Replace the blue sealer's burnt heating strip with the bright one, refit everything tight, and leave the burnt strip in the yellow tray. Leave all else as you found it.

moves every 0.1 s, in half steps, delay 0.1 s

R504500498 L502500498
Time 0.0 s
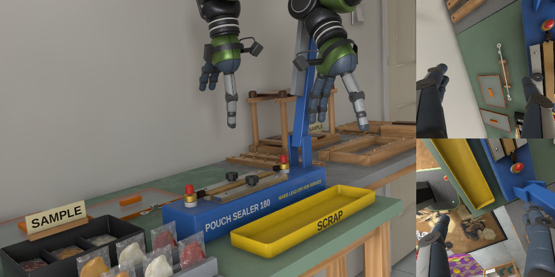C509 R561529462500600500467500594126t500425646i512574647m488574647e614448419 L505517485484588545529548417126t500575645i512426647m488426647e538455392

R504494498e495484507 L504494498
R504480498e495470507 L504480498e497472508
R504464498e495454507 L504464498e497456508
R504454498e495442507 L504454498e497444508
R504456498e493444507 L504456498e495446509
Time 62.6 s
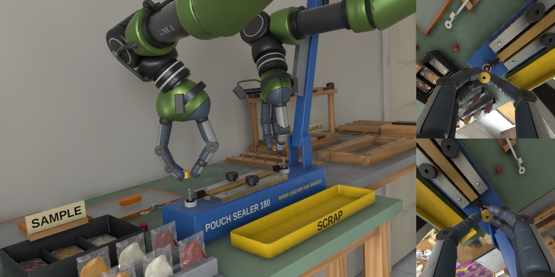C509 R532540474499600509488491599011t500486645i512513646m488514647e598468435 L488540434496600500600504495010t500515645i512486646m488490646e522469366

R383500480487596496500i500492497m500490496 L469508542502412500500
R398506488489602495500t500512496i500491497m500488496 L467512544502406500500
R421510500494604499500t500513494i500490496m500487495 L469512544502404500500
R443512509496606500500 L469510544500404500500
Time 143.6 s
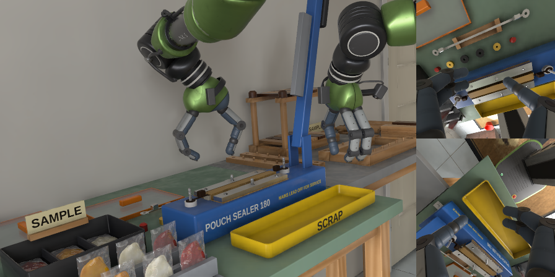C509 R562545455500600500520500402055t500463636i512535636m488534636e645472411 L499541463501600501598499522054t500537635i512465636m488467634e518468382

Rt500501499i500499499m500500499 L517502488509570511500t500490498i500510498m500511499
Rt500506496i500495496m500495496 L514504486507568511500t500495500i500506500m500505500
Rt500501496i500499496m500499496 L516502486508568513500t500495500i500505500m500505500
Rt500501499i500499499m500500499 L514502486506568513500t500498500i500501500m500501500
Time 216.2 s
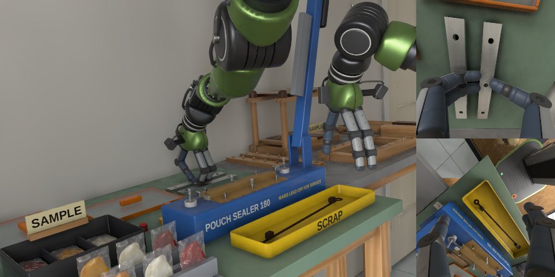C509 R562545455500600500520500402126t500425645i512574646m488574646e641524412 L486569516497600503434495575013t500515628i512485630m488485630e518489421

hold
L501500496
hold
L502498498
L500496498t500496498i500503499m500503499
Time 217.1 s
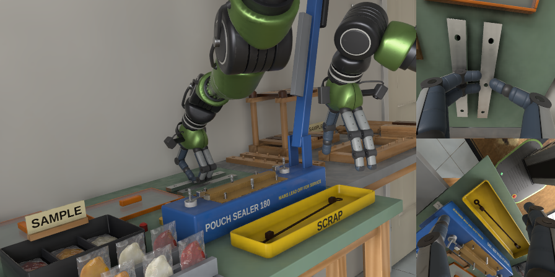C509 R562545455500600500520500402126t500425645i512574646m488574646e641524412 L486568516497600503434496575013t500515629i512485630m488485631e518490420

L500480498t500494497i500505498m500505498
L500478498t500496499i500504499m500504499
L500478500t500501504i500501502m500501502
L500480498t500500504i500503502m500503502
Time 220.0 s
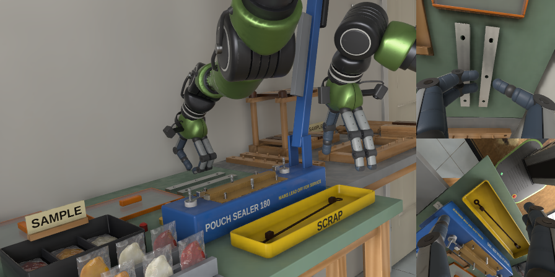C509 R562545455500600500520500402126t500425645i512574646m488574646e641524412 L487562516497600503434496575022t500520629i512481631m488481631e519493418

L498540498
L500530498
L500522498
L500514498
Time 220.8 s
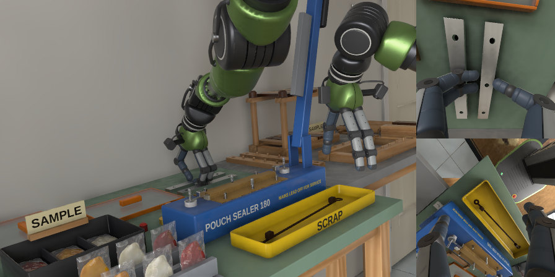C509 R562545455500600500520500402126t500425645i512574646m488574646e641524412 L486569516497600503434496575022t500520629i512481630m488481630e518488421

Lt500495500i500505500m500505500
hold
hold
Lt500500501i500500501m500500501
Lt500497498i500502499m500502499
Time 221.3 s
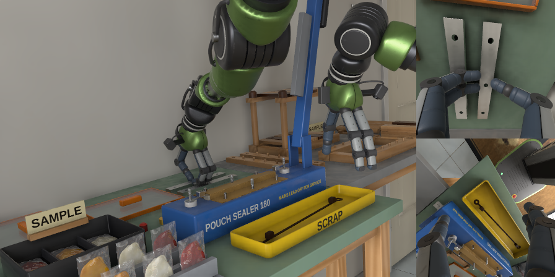C509 R562545455500600500520500402126t500425645i512574646m488574646e641524412 L486569516497600503434496575015t500517630i512484631m488485631e518488421

hold
Lt500496498i500503498m500503498
Lm500503499
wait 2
L500502498
Lt500497499
hold
L500500498t500496498i500503499m500503499
hold
L502498498t500495497i500504498m500504498
L502496498
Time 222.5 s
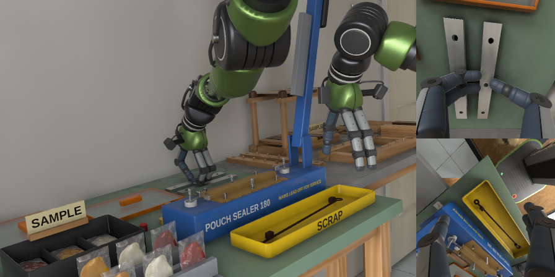C509 R562545455500600500520500402126t500425645i512574646m488574646e641524412 L486569516497600503434496575013t500515628i512485630m488485630e518489421

L502494498t500494497i500505498m500505498
L500490498
L500488498t500493496i500506498m500506497
L500486498
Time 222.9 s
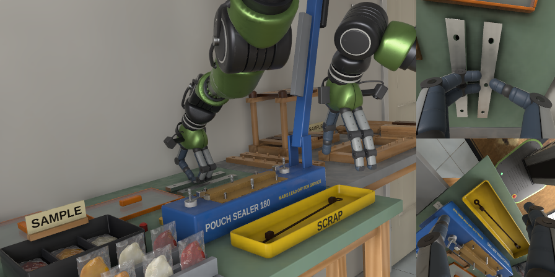C509 R562545455500600500520500402126t500425645i512574646m488574646e641524412 L486568516497600503434496575013t500515628i512485630m488485630e518490420

L500482498t500491495i500507497m500507497
L500480498
L500476500
L500476500t500490494i500508497m500508496
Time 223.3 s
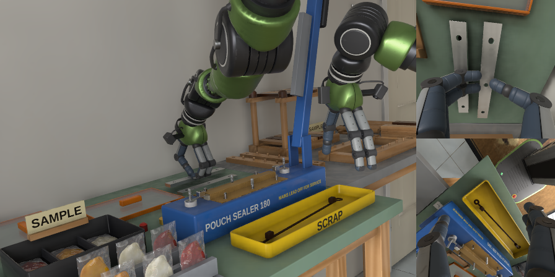C509 R562545455500600500520500402126t500425645i512574646m488574646e641524412 L486565516497600503434496575013t500515628i512485630m488485631e518491419

L500478498
L500484498t500489493i500509496m500509495
hold
Lt500488492i500510495m500510494
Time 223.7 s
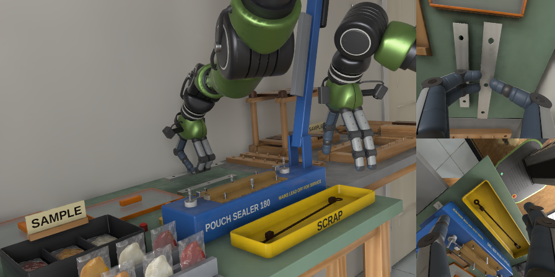C509 R562545455500600500520500402126t500425645i512574646m488574646e641524412 L486562516497600503434496575012t500515628i512485631m488485631e519492418

hold
Lt500487491m500511494
hold
Lt500486491i500511494m500512494
Rt500509500i500491500m500491500 L502488498
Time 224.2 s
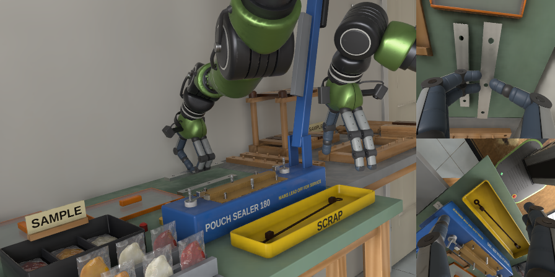C509 R562545455500600500520500402126t500425645i512574646m488574646e641524412 L486562516497600503434496575012t500515628i512485631m488485631e518492418

Rt500512500i500488500m500487500 L502466498t500485490i500512493m500512493
Rt500512500i500488500m500488500 L501434496
Rt500511500i500489500m500489500 L503404494
Rt500511500i500489500m500488500 L512402468
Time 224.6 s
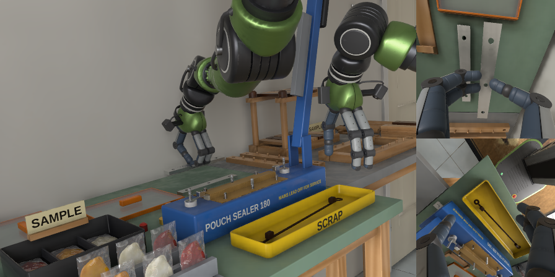C509 R562545455500600500520500402107t500437646i512562647m488561647e641524412 L486556516497600503434496575012t500515628i512485631m488485631e519493417

Rt500511500i500488500m500488500 L530424430
Rt500511500i500489500m500488500 L545458390
Rt500511500i500489500m500488500 L554482366
Rt500511500i500488500m500488500 L559494356
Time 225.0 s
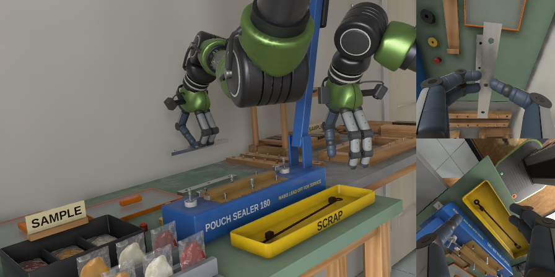C509 R562545455500600500520500402081t500450646i512548647m488548647e641524412 L491544506497600504434495575012t500515628i512485631m488485631e521502409

Rt500511500i500488500m500488500 L559500354
Rt500511500i500488500m500488500 L561504354
Rt500512500i500488500m500488500 L561504354
Rt500512500i500488500m500488500 L561504354
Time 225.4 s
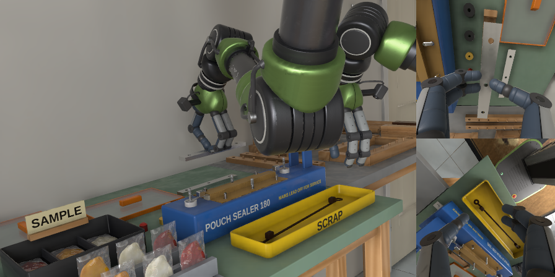C509 R562545455500600500520500402054t500463646i512535647m488534647e641524412 L500544484497600504434495575012t500515628i512485631m488485631e527516390

Ri500493500m500498500 L560504352
Rt500505499i500496499m500496499 L559506356500498498500
Rt500504500i500497500m500497500 L555506360
Rt500504498i500497499m500496499 L548512379
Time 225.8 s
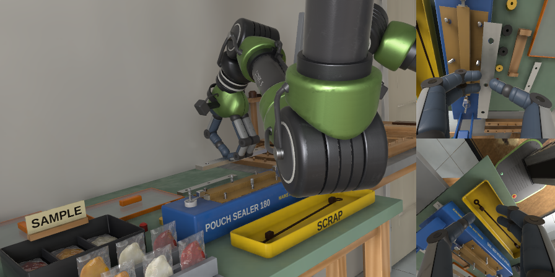C509 R562545455500600500520500402036t500473646i512526646m488527646e641524412 L509544462497600504434495575012t500515628i512485631m488485631e532524370

Rt500509497i500493498m500493498 L537526409
Rt500502500i500499500m500499500 L525532443
Rt500505499i500496499m500496499 L512528470
Rt500497502i500501501m500501501
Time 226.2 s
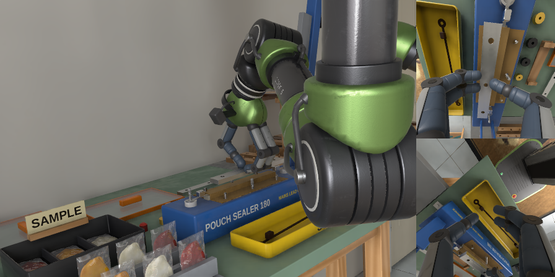C509 R562545455500600500520500402026t500479644i512522646m488522645e641524412 L515547449498600504434495575012t500515628i512485631m488485631e534527354

Rt500503500i500497500m500497500
Rt500497501i500501501m500501501
hold
hold
hold
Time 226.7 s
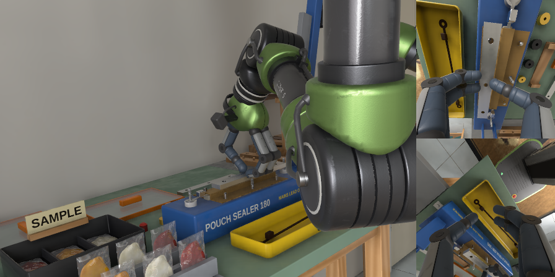C509 R562545455500600500520500402028t500477645i512522646m488522646e641524412 L515549448498600504434496575012t500515628i512485631m488485631e534527352

L502502498
L502504498
L502506498
L502508498
L502510498
L502512498
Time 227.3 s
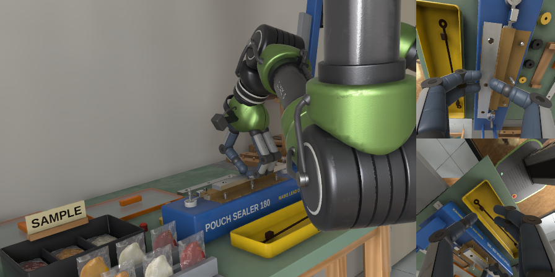C509 R562545455500600500520500402028t500477645i512522646m488522646e641524412 L515549448498600504434496575012t500515628i512485631m488485631e534527352

L502514498
L502514498
L500514498500500500500
L500512498
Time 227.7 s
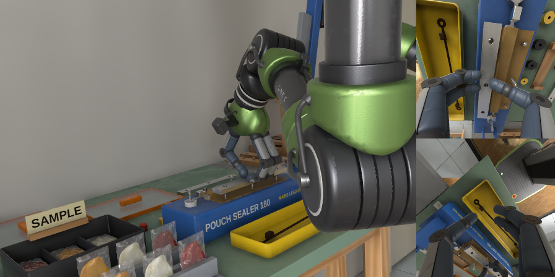C509 R562545455500600500520500402028t500477645i512522646m488522646e641524412 L516551448498600503434496575012t500515628i512485631m488485631e535527351

L500510498
L502510498
L502510498
L502510498
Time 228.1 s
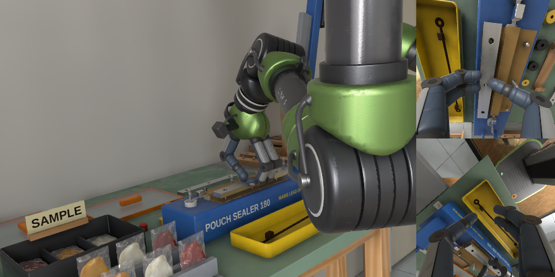C509 R562545455500600500520500402028t500477645i512522646m488522646e641524412 L515553448498600503434496575012t500515628i512485631m488485631e535527351

L500510500
L500508500
hold
hold
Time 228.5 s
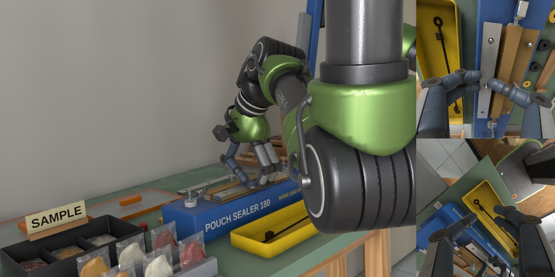C509 R562545455500600500520500402028t500477645i512522646m488522646e641524412 L515554448498600503434496575012t500515628i512485631m488485631e535527351

L502502498
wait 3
Lt500489493i500509495m500510494
Lt500496498i500503499m500504498
Lt500501500i500499500m500499500
Lt500502500i500498500m500498500
Lt500504500i500496500m500496500
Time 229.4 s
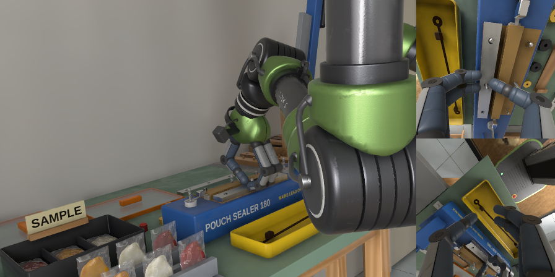C509 R562545455500600500520500402028t500477645i512522646m488522646e641524412 L516555448498600503434496575013t500515628i512485631m488485631e535527350

Li500496500m500496500
Lt500503501
Lt500503501
L500498498
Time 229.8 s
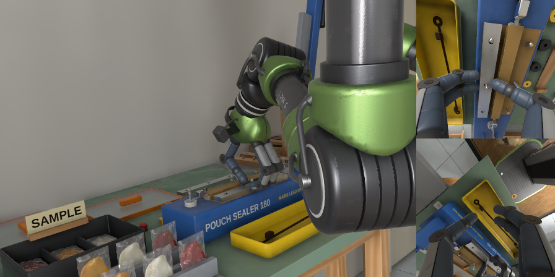C509 R562545455500600500520500402028t500477645i512522646m488522646e641524412 L516554448498600503434496575020t500518628i512481631m488481631e535527350

L500478498
L499456504t500502501
L490446533
L480450569
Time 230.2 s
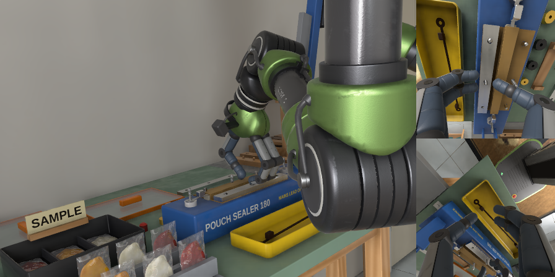C509 R562545455500600500520500402028t500477645i512522646m488522646e641524412 L515551448498600503434496575022t500520629i512481631m488481631e535527351

L469466607
L460484634
L456498648
L454504653
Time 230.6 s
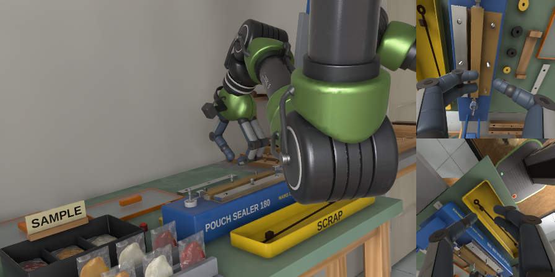C509 R562545455500600500520500402028t500477645i512522646m488522646e641524412 L511546464498600503434496575022t500520629i512481631m488481631e533525367

L454504653
L454504655
L454506655
L456510650
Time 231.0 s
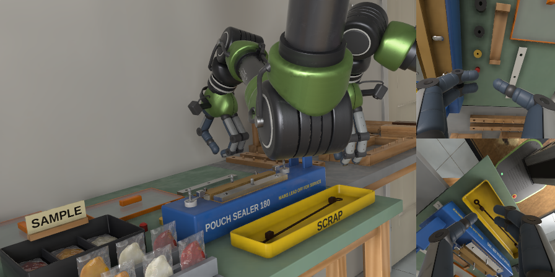C509 R562545455500600500520500402028t500477645i512522646m488522646e641524412 L503546488498600502434497575023t500520629i512481631m488481631e529517388

L460534632502500502500
L468558605
L480578567
L490580533
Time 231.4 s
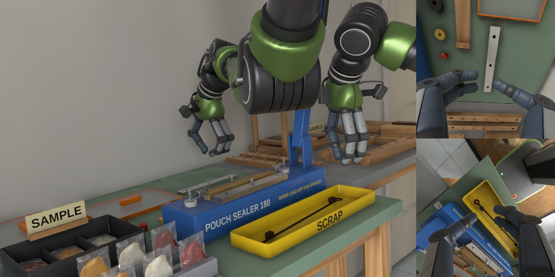C509 R562545455500600500520500402028t500477645i512522646m488522646e641524412 L497551508497600502434497575023t500520629i512481631m488481631e525504407

L497562510
hold
hold
hold
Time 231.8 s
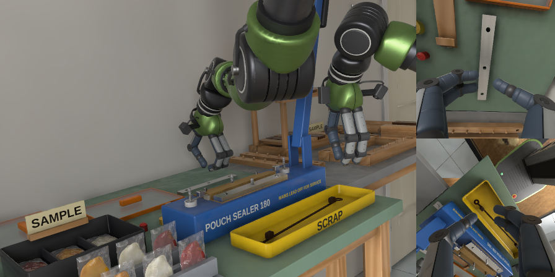C509 R562545455500600500520500402028t500477645i512522646m488522646e641524412 L496560511497600503434496575023t500520629i512481631m488481631e524501411

hold
hold
L503520496
L505538495
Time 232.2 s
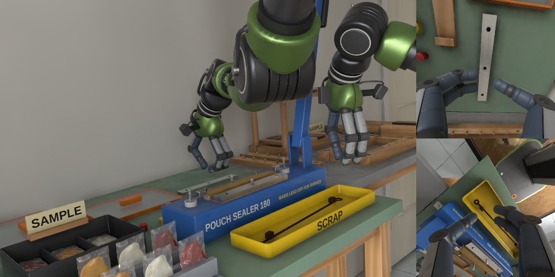C509 R562545455500600500520500402028t500477645i512522646m488522646e641524412 L496561511497600503434496575023t500520629i512481631m488481631e524501411

L505548493
L503546496
L502536498
L502526498
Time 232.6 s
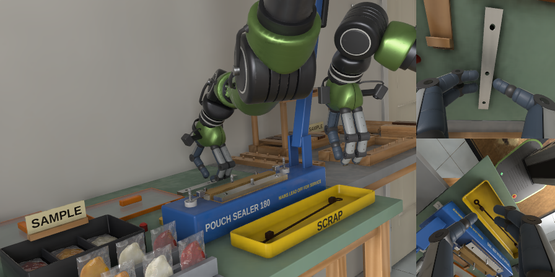C509 R562545455500600500520500402028t500477645i512522646m488522646e641524412 L497567510497600503434496575023t500520629i512481631m488481631e524501411

L500516498
L500508498
hold
hold
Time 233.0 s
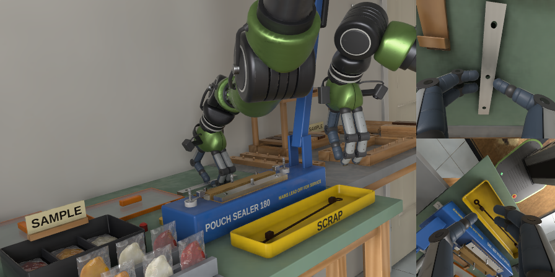C509 R562545455500600500520500402028t500477645i512522646m488522646e641524412 L497570511497600503434496575023t500521629i512481631m488481631e524501411

Lt500499500
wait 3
L501502496
hold
hold
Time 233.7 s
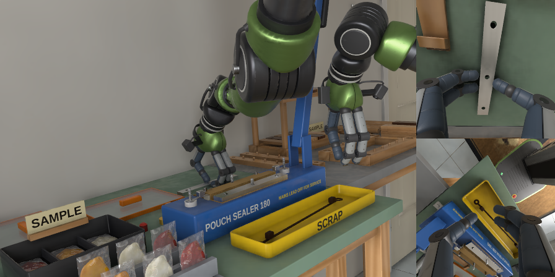C509 R562545455500600500520500402028t500477645i512522646m488522646e641524412 L497570510497600503434496575022t500520629i512481631m488481631e524501411

L500502498t500500501
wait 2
Li500505500m500505500
hold
Li500505500m500505500
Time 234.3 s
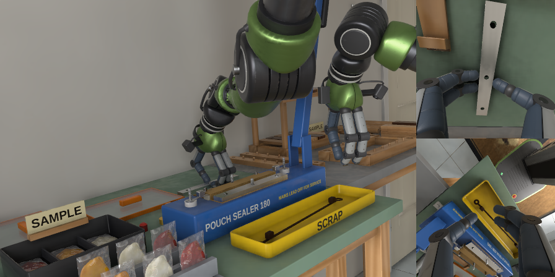C509 R562545455500600500520500402028t500477645i512522646m488522646e641524412 L497570510497600503434496575021t500520630i512482631m488482631e524501411

Lt500496498i500502499m500502499
Lt500489494i500505497m500505497
Lt500483489i500509494m500509494
Lt500483489i500511493m500511493
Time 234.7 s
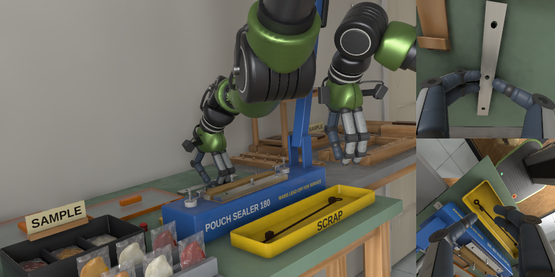C509 R562545455500600500520500402028t500477645i512522646m488522646e641524412 L497570510497600503434496575016t500518629i512485631m488484631e524501411

Lt500487493i500512494m500512494
hold
L500502498
hold
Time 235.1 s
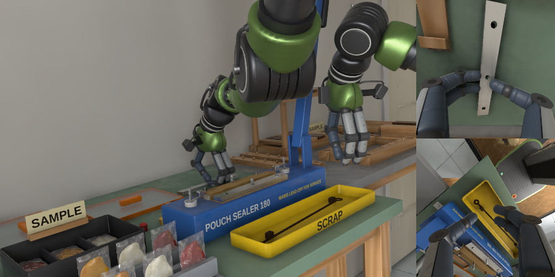C509 R562545455500600500520500402028t500477645i512522646m488522646e641524412 L497569510497600503434495575013t500515627i512485630m488485630e524501411

L500502498
L500500498
hold
hold
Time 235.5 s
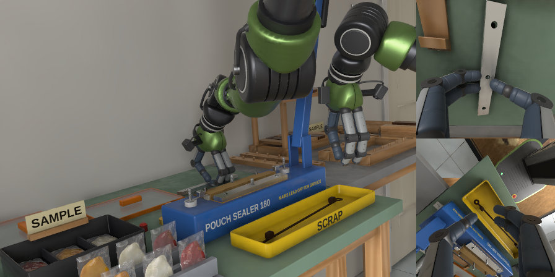C509 R562545455500600500520500402028t500477645i512522646m488522646e641524412 L497569510497600503434496575013t500515627i512485630m488485630e524501411

L502498498
L502496498
L502494498
L500490500t500486491i500511494
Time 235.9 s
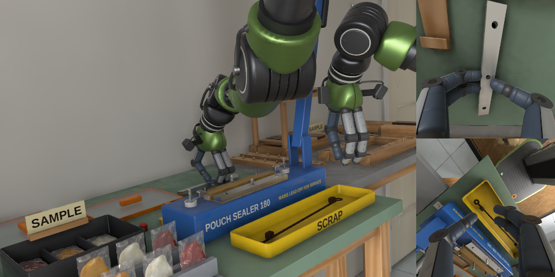C509 R562545455500600500520500402028t500477645i512522646m488522646e641524412 L497569510497600503434496575013t500515628i512486630m488486630e524501411

L500488500
L500484498
L500482498
L500480498
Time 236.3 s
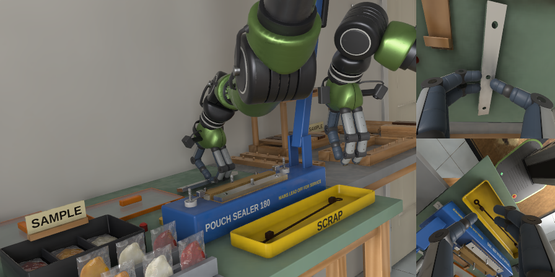C509 R562545455500600500520500402028t500477645i512522646m488522646e641524412 L497567510497600503434496575013t500516628i512486630m488486630e524501411

L500476498
L500478498
L500478498
L500484498
